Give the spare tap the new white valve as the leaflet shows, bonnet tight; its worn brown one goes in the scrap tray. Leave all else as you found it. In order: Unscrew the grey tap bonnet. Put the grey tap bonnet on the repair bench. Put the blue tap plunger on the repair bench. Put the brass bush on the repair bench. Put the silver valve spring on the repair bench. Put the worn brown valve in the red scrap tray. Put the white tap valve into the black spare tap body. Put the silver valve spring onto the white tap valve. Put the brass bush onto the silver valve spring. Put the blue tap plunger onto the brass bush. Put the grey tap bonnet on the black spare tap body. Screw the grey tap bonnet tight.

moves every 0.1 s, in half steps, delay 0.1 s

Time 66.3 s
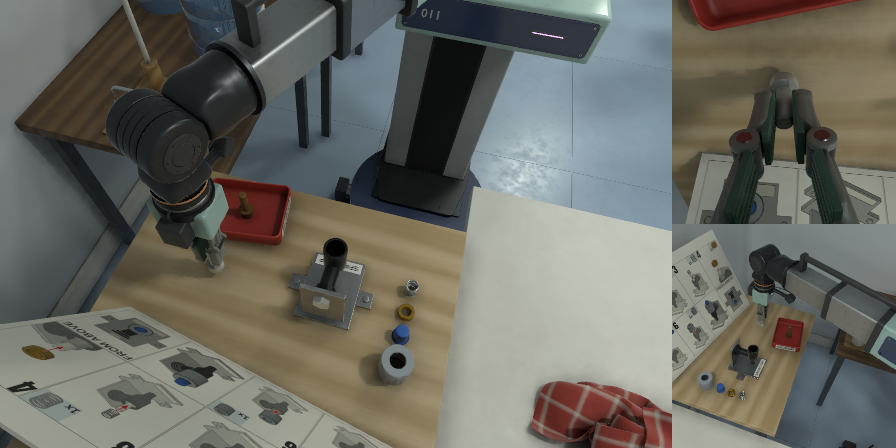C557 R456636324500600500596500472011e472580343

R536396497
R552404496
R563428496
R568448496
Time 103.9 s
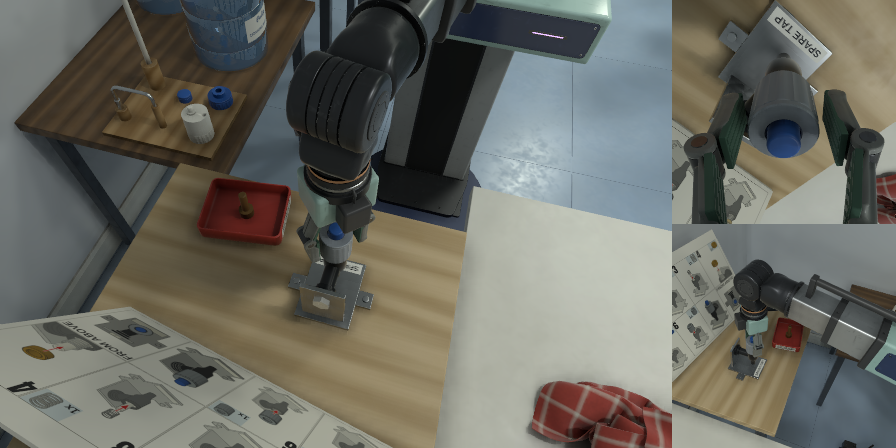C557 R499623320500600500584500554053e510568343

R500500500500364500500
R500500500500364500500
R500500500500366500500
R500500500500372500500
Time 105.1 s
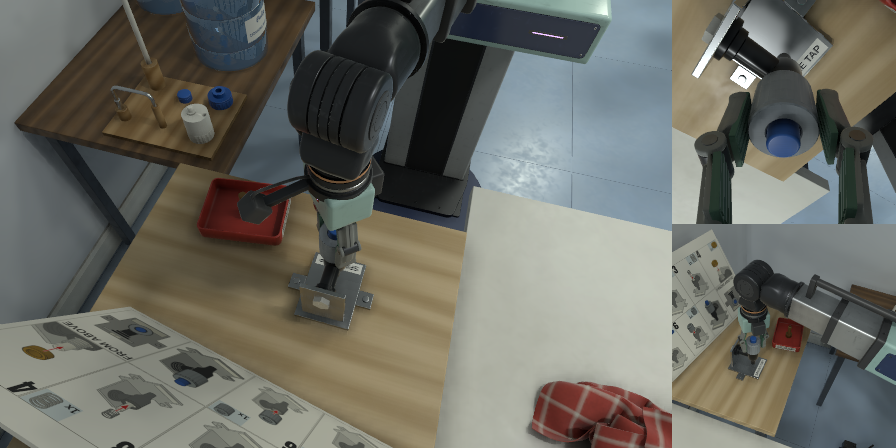C557 R499623320500600500459500591041e510568343

R500500500500500500490
R500500500500508500490
R500500500500546500500
R500500500500590500500
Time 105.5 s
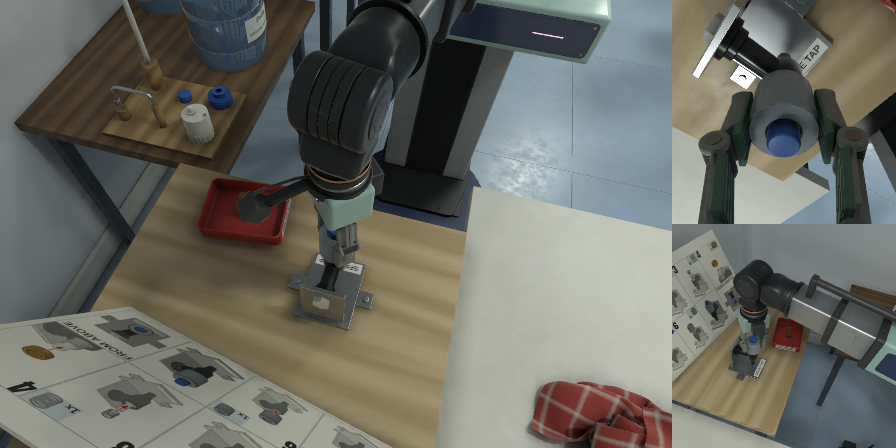C557 R499623320500600500460500592040e510568343

R500500500500620500500
R500500500500632500500
R500500500500634500500
R500500500500636500500
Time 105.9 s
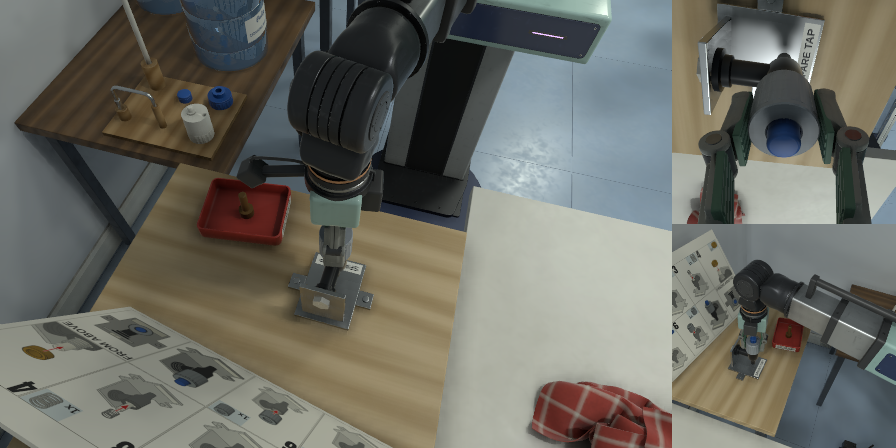C557 R499623320500600500520500598040e510568343

R500500500500636500500
R500500500500636500500
R500500500500636500500
R500500500500636500500
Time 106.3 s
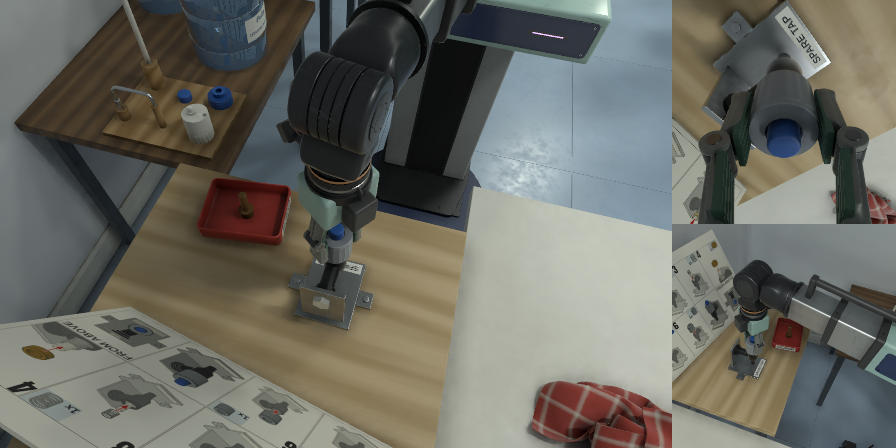C557 R499623320500600500585500552040e510568342

R500500500500636500500
R500500500500636500500
R500500500500636500500
R500500500500636500500
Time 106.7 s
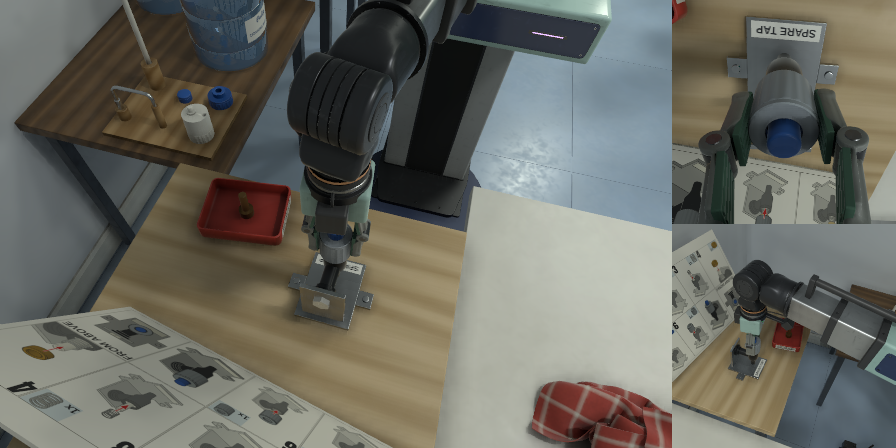C557 R499623320500600500596500473040e510568342

R500500500500634500500
R500500500500634500500
R500500500500636500500
R500500500500636500500
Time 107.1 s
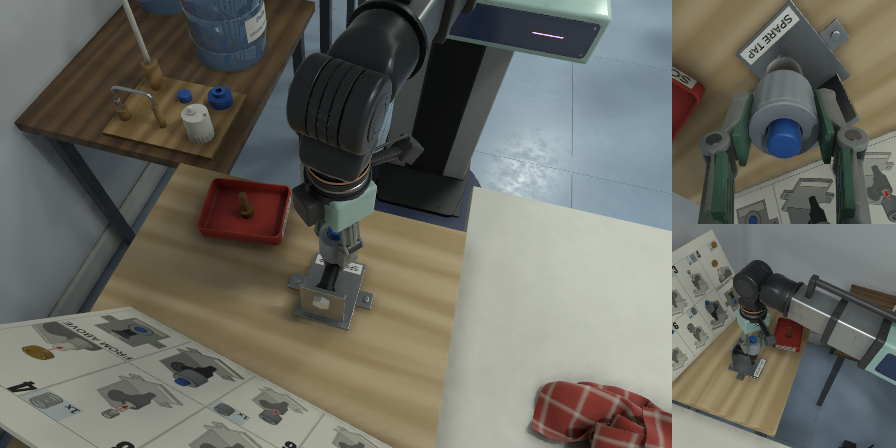C557 R499623320500600500547500412040e510568342

R500500500500636500500
R500500500500636500500
R500500500500636500500
R500500500500636500500
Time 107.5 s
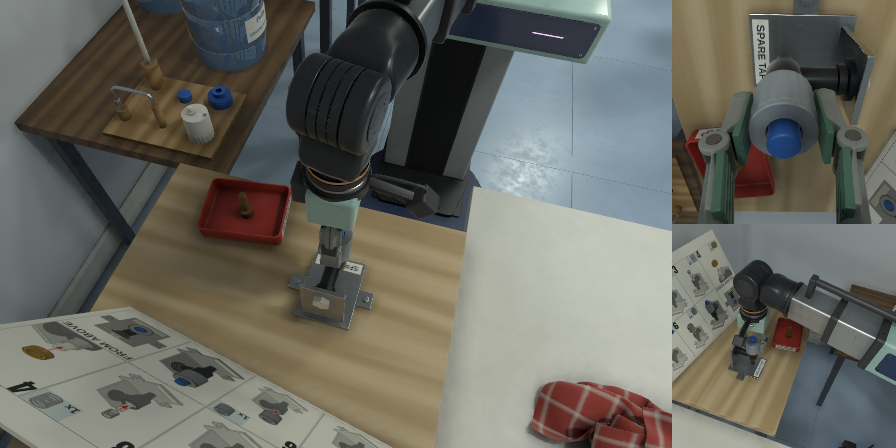C557 R499624320500600500467500405040e510568342

R500500500500636500500
R500500500500628500500
R500500500500590500500
R500500500500546500500
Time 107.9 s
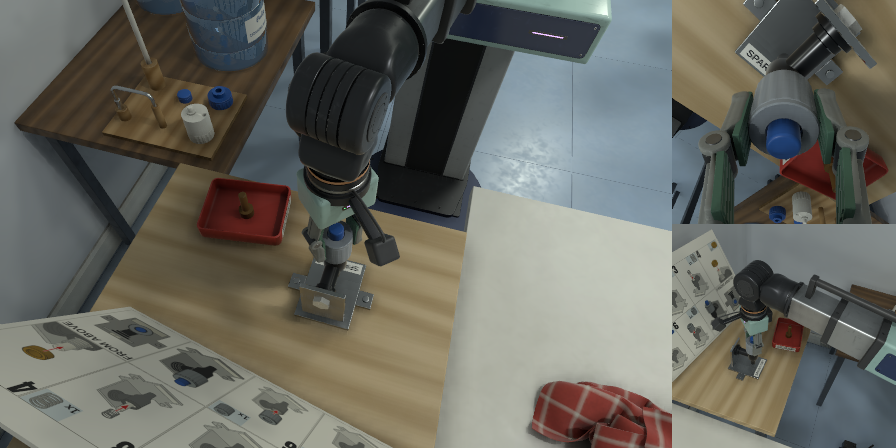C557 R499624320500600500409500458040e510568343

R500500500500516500500
hold
hold
R500500500500500500513
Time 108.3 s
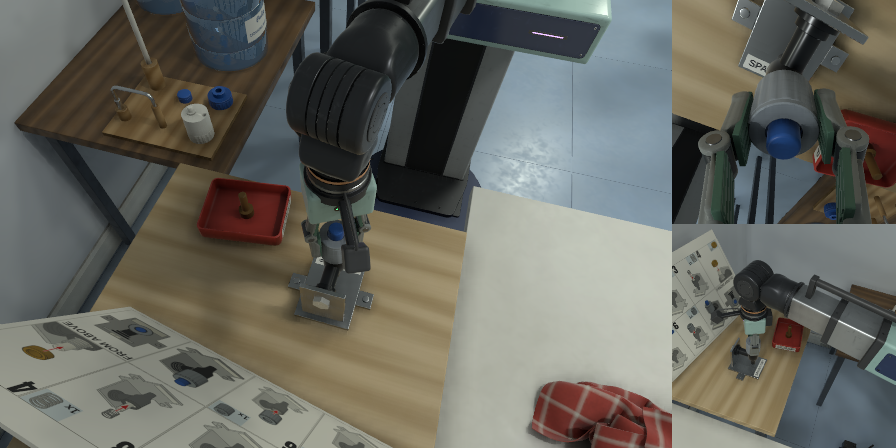C557 R499624320500600500402500478040e510568343

hold
hold
hold
R500500500500492500500
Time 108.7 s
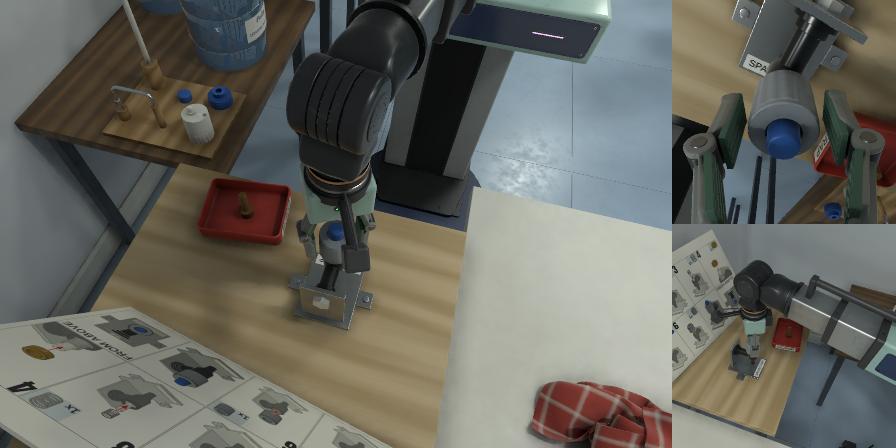C557 R499624320500600500402500478054e510568343

R500500500500454500500
R500500500500410500500
R500500500500380500500
R500500500500368500500
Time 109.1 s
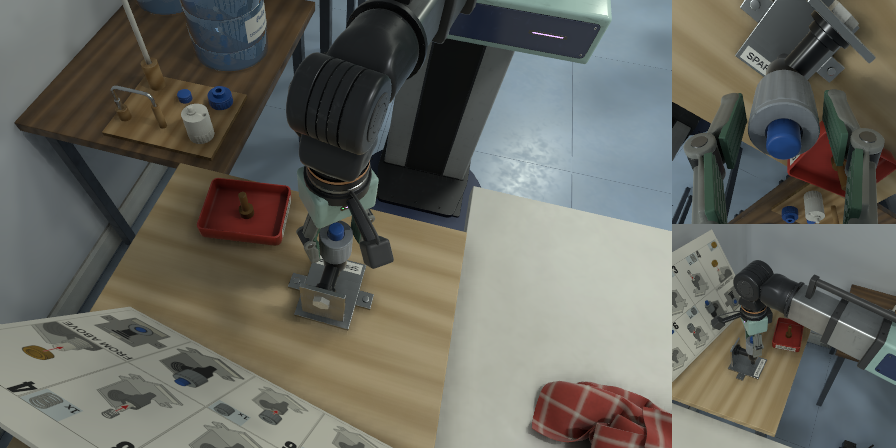C557 R499624320500600500415500448053e510568343

R500500500500366500500
R500500500500364500500
R500500500500364500500
R500500500500364500500
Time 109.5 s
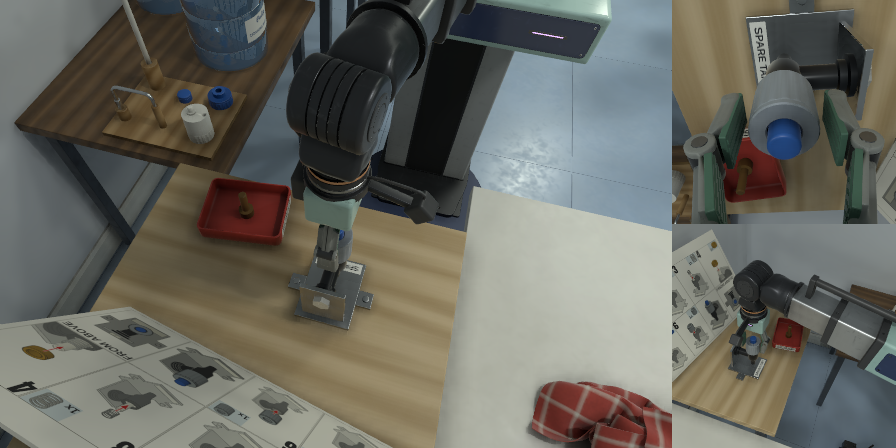C557 R499624320500600500469500405053e510568343

R500500500500366500500
R500500500500366500500
R500500500500364500500
R500500500500364500500
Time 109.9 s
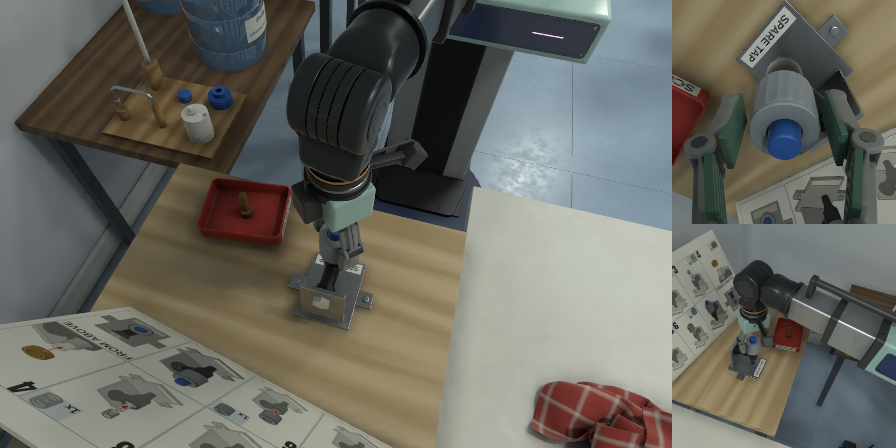C557 R499624320500600500557500418053e510568343

R500500500500364500500
R500500500500364500500
R500500500500364500500
R500500500500364500500
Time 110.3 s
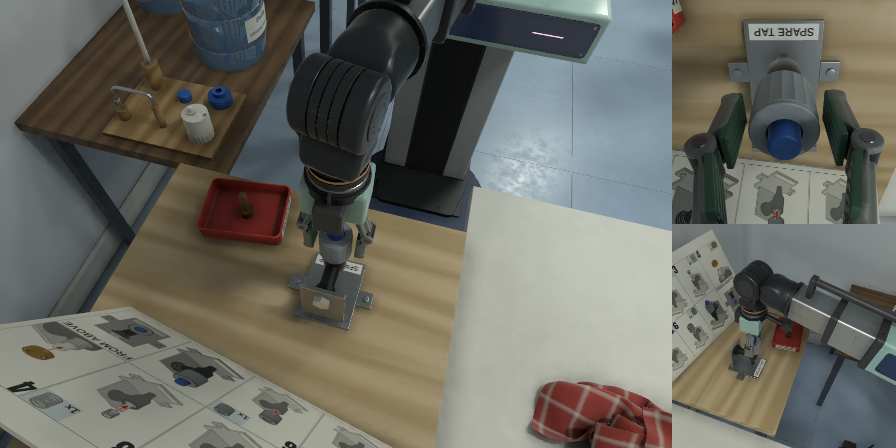C557 R499624320500600500599500486053e510568343

R500500500500366500500
R500500500500366500500
R500500500500364500500
R500500500500364500500
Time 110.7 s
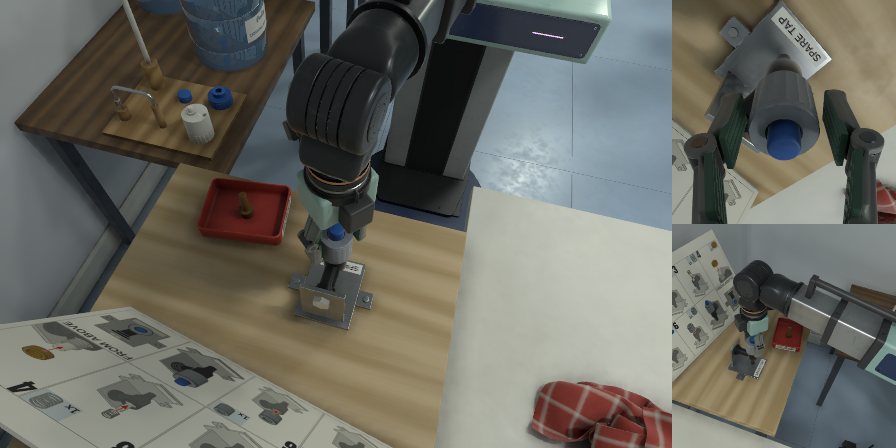C557 R499624320500600500578500562053e510568343

R500500500500364500500
R500500500500364500500
R500500500500364500500
R500500500500372500500
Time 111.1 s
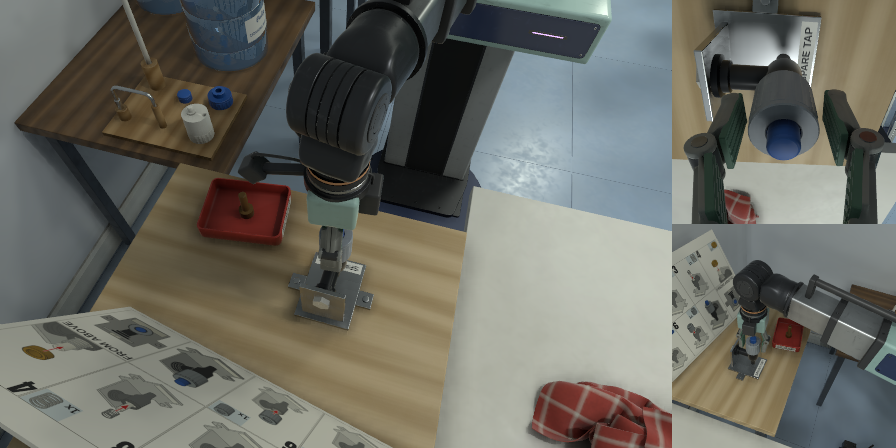C557 R499624320500600500508500600053e510568342

R500500500500410500500
hold
hold
R500500500500498500460
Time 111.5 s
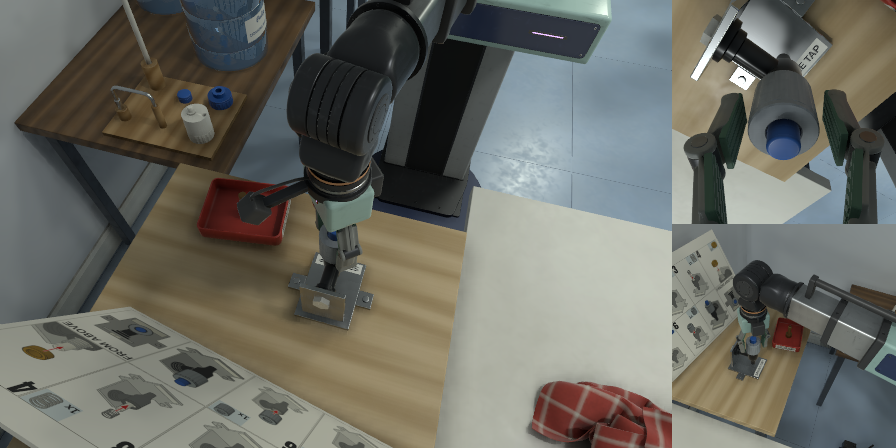C557 R499624320500600500460500591053e510568342

R500500500500500500460
R500500500500500500460
R500500500500500500460
R500500500500508500500
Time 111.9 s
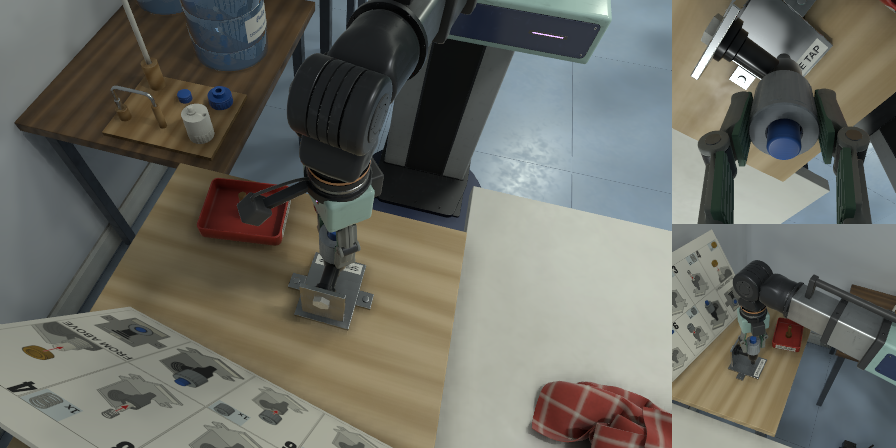C557 R499624320500600500459500591041e510568342

R500502500500546500500
R500502500500588500500
R500502500500620500500
R500502500500632500500
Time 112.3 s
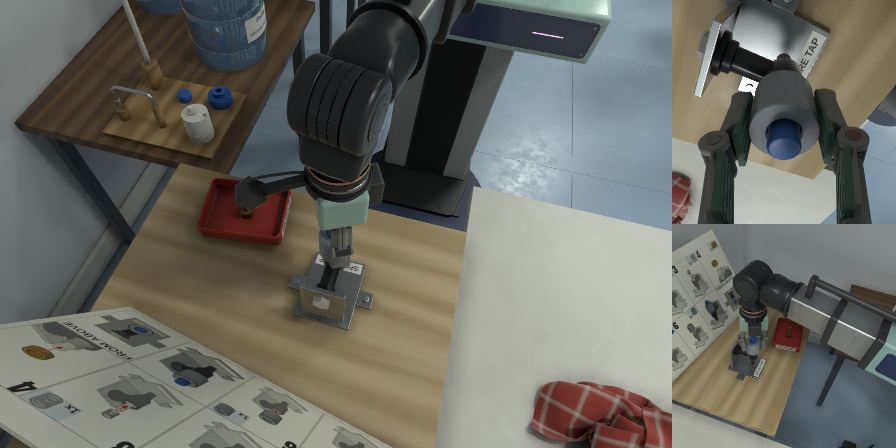C557 R499624320500600500490500600041e510568342

R500502500500636500500
R500502500500636500500
R500502500500636500500
R500502500500634500500
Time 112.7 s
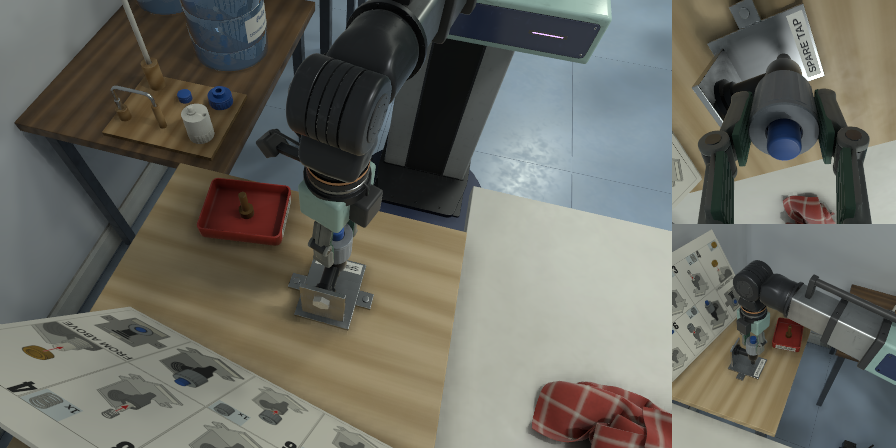C557 R499624320500600500566500576041e510568342

R500502500500636500500
R500502500500636500500
R500502500500636500500
R500502500500636500500
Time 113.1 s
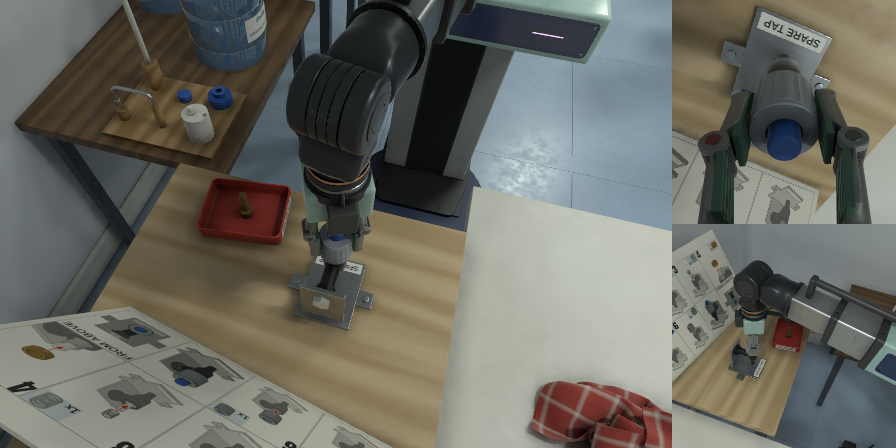C557 R499624320500600500600500504041e510568343

R500502500500636500500
R500502500500636500500
R500502500500636500500
R500502500500636500500
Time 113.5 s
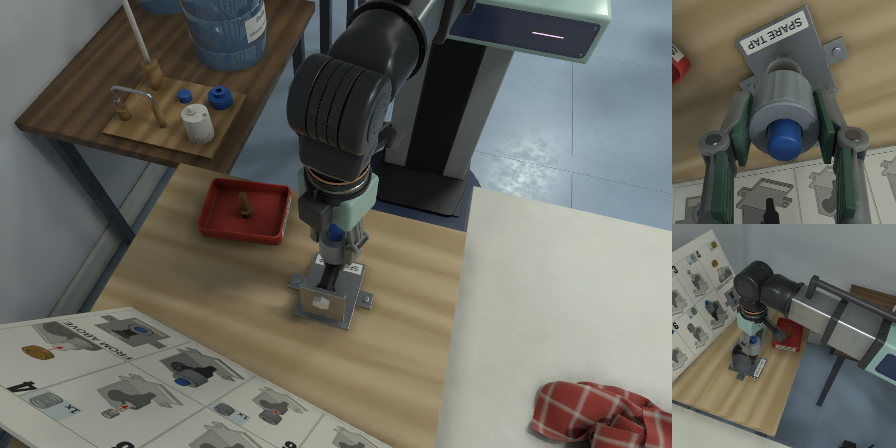C557 R499624320500600500578500437041e510568343

R500502500500636500500
R500502500500634500500
R500502500500634500500
R500502500500636500500
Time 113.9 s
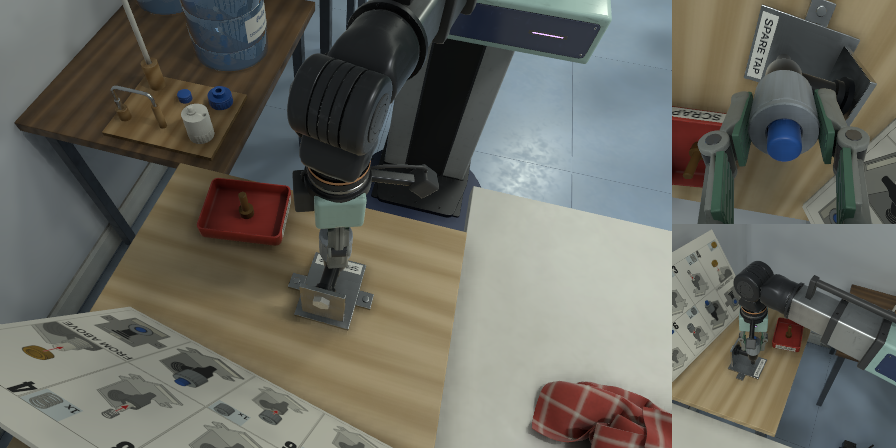C557 R499624320500600500498500400041e510569343

R500502500500636500500
R500502500500636500500
R500502500500636500500
R500502500500628500500
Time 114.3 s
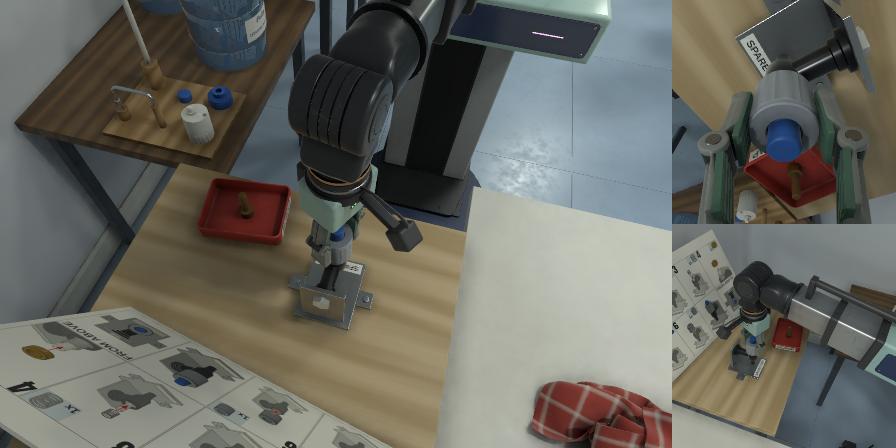C557 R499624320500600500433500426041e510569343

R500502500500590500500
R500502500500548500500
hold
hold
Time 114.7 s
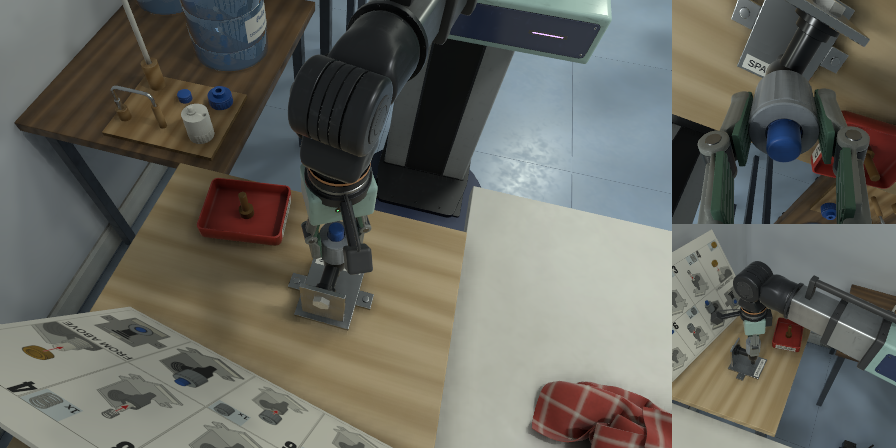C557 R499624320500600500403500476041e510569342

hold
R500502500500498500512
hold
hold
hold
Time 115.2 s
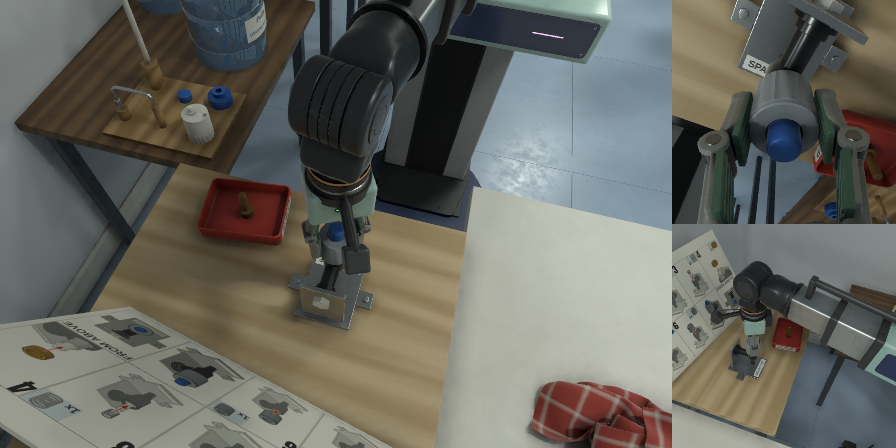C557 R499624320500600500402500478045e510569342

hold
hold
R500500500500492500500
R500500500500454500500
R500500500500412500500
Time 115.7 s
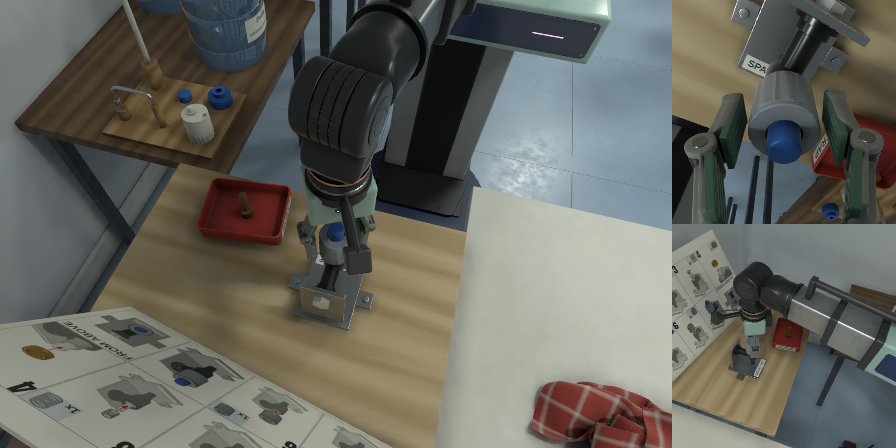C557 R499624320500600500403500477053e510569342

R500500500500380500500
R500500500500368500500
R500500500500366500500
R500500500500364500500
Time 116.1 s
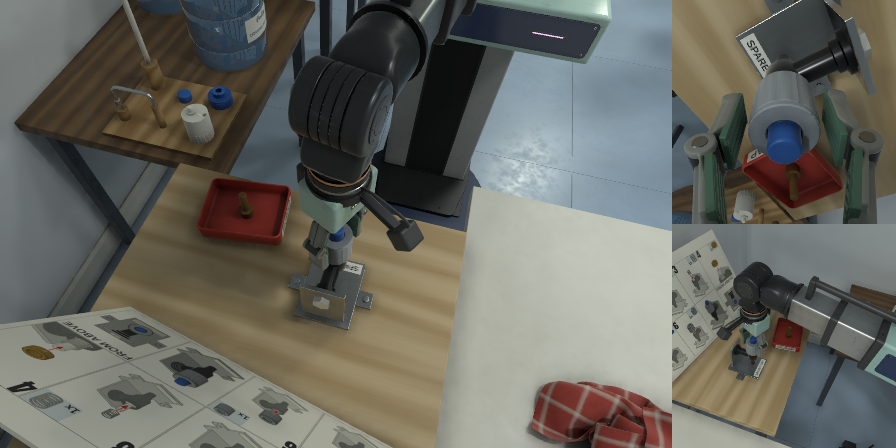C557 R499624320500600500442500419053e510569343

R500500500500364500500
R500500500500364500500
R500500500502366499500
R500500500502366499500
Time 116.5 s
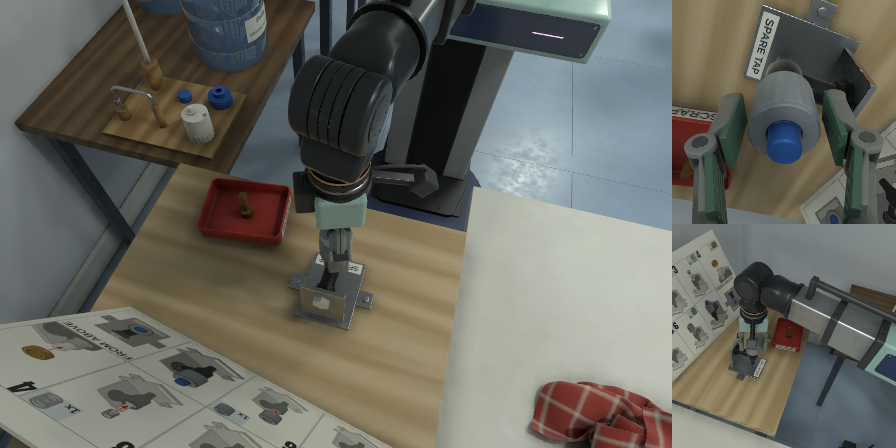C557 R499624320500600500520500402053e510569343

R500500500500364500500
R500500500500364500500
R500500500500364500500
R500500500500364500500
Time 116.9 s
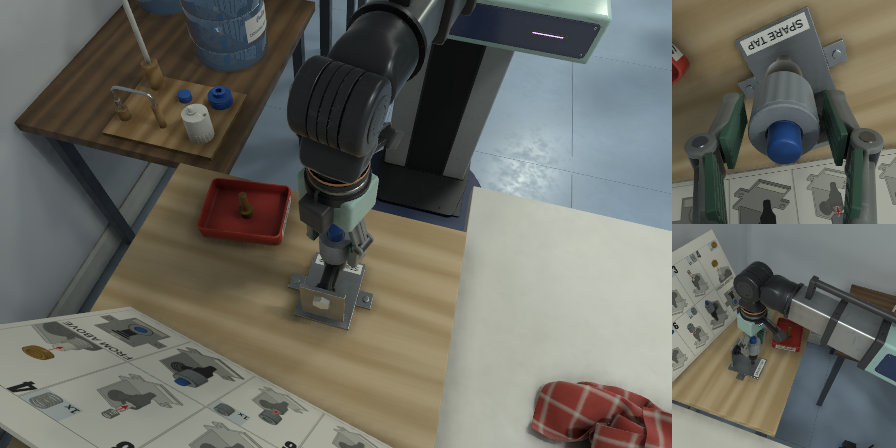C557 R499624320500600500585500447053e510569343

R500500500500364500500
R500500500500364500500
R500500500500364500500
R500500500500366500500
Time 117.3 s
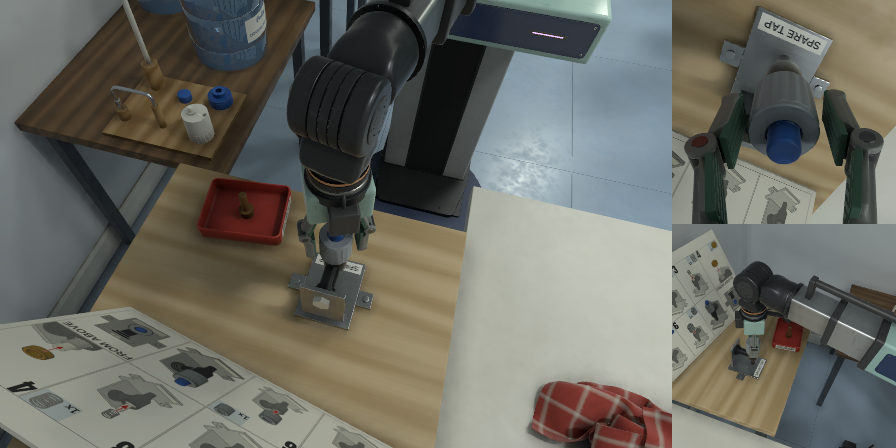C557 R499624320500600500597500526053e510569343

R500500500500366500500
R500500500500364500500
R500500500500364500500
R500500500500364500500
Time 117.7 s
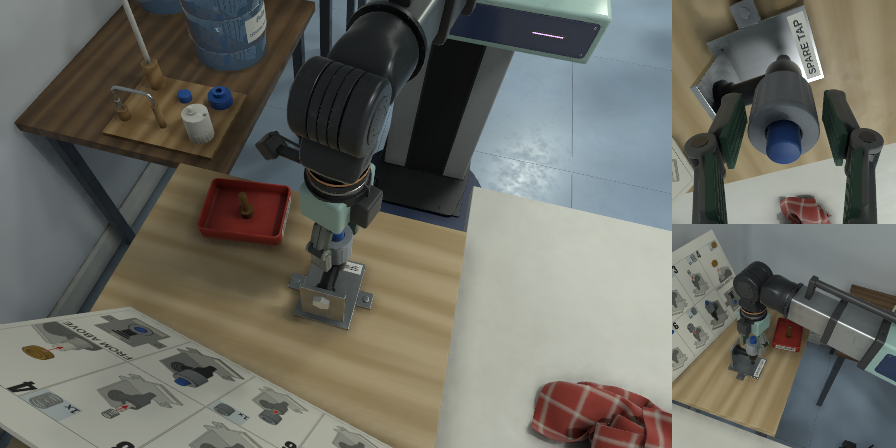C557 R499624320500600500547500588053e510569342

R500500500500364500500
R500500500500372500500
R500500500500410500500
R500500500500454500500
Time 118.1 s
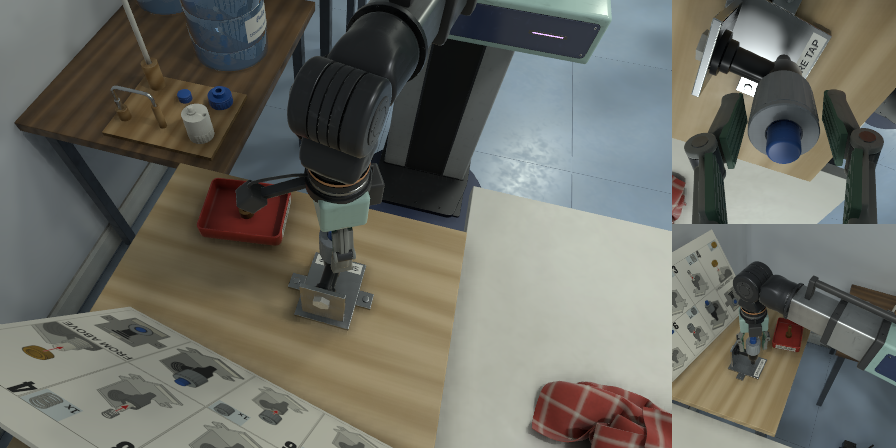C557 R499624320500600500470500596053e510569342

hold
R500500500500498500460
R500500500500500500460
R500500500500500500460
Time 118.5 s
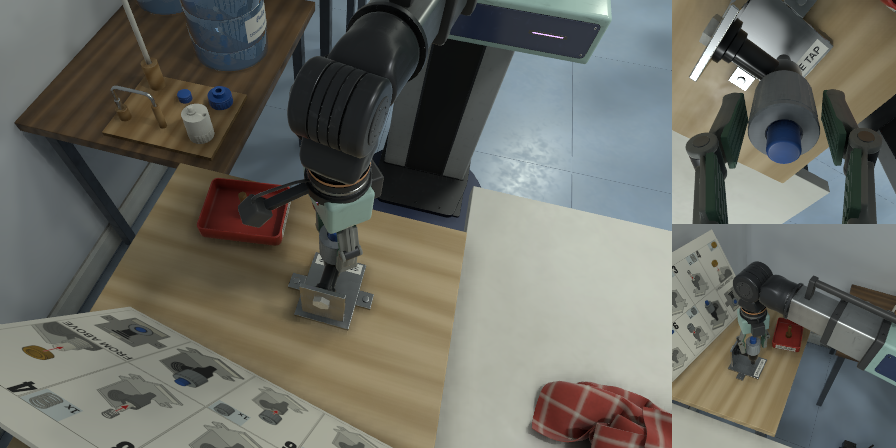C557 R499624320500600500459500591045e510569342

R500500500500500500460
R500500500500508500500
R500500500500546500500
R500500500500588500500
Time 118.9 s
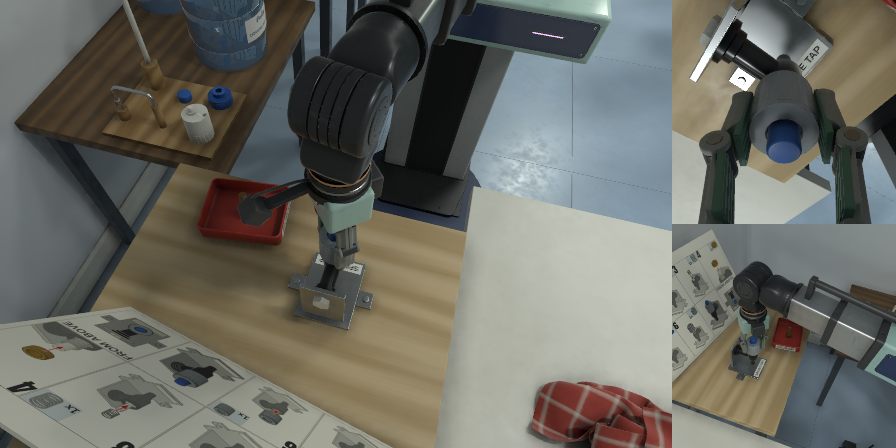C557 R499624320500600500462500592040e510569342

R500500500500620500500
R500500500500632500500
R500500500500636500500
R500500500500636500500
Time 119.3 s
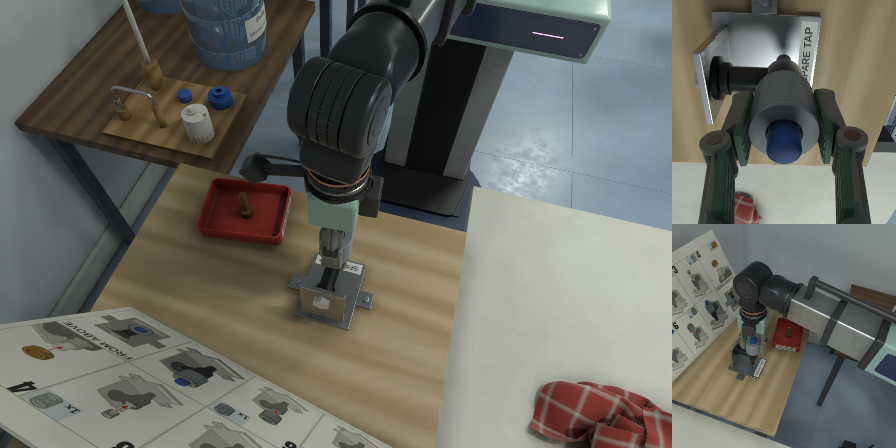C557 R499624320500600500530500595040e510569342

R500500500500636500500
R500500500500636500500
R500500500500636500500
R500500500500636500500
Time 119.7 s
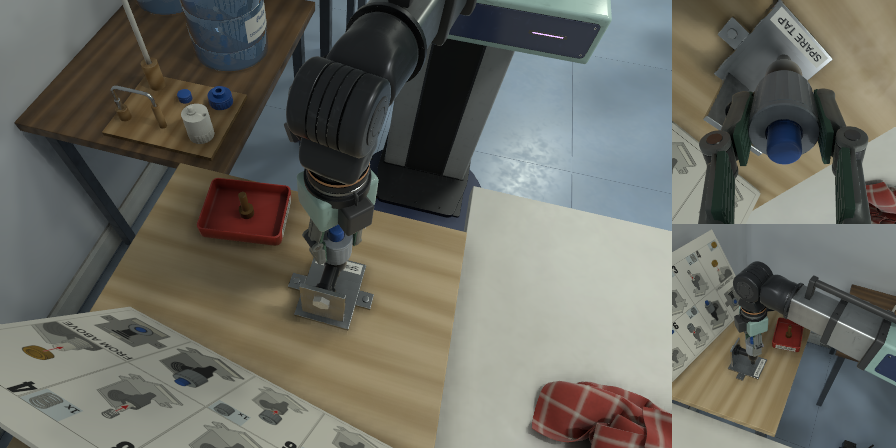C557 R499624320500600500585500552040e510569342

R500500500500636500500
R500500500500636500500
R500500500500636500500
R500500500500634500500
